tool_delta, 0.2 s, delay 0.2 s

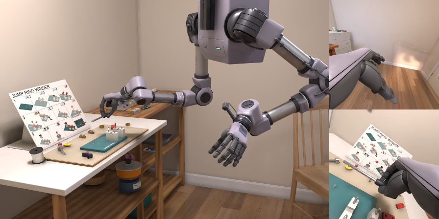R -292 480 1881, -35 93 8, -86 -35 36, 12, tips 14 32 124, 22 60 125, 5 59 126, -12 42 56, -28 40 51. L 157 454 1234, -70 69 -18, -9 17 98, 96, tips 15 12 123, 26 -105 124, 5 -106 125, -16 -106 122, -40 -102 103. Base. Camera 619, 0 24 97, 100 2 0

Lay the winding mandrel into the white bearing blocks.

R507437526505493499488t503529488i499486495m500486493r500500501l500500501 L500500500500500500500 B500500500
